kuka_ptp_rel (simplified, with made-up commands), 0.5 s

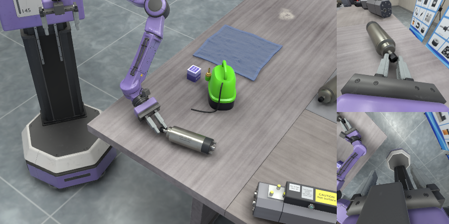R joints 143 4 65 84 114 100 -147, 421 51 1156, 0 0 -100, 0 -100 0, 94. L joints 76 46 58 88 -27 71 94, 640 342 777, 87 32 -38, 26 -94 -21, 24. Torso joints 740. Camera 1751 -13 2007, -68 23 -70, 31 95 2

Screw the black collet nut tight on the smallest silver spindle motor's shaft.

L: PTP_REL {A1 0.12, A2 0.33, A3 -0.92, A4 3.27, A5 -2.11, A6 3.65, A7 -0.64}
L: GRIP(19.8)
